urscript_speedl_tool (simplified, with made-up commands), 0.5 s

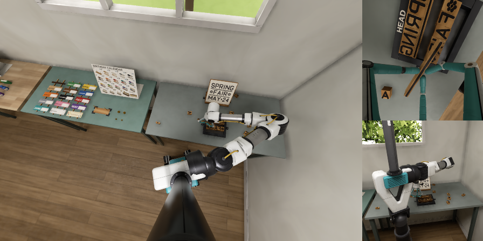R 224 1072 389, -2 100 -2, -38 -2 -93, 13, tips 0 -14 166, 11 7 166, -10 7 166. Base. Camera 1122, 0 93 36, 100 0 0

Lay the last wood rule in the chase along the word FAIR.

speedl(in_tool([0.157, 0.054, 0.041, -0.01, 0.02, -0.32]), a=5)
rq_move(255)
set_thumb([0.000, 0.000, 0.000])
set_index([0.001, -0.003, 0.000])
set_middle([0.000, 0.001, 0.000])
set_base([0.000, 0.000, 0.000])
